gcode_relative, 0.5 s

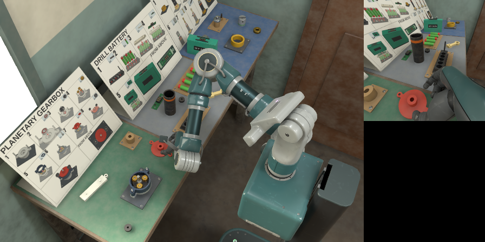R 467 -91 56, 62 3 -78, 5 -100 0, 32, tips 15 14 124, 15 79 125, 7 43 74, -10 40 66, -22 39 59. Base. Camera 39 548 1265, 29 -51 -81, -88 -47 -2

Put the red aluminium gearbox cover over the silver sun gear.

G91 G1 X5.6 Y-0.7 Z-6.8 A-0.2 B-0.5 C-1.1 S32.7
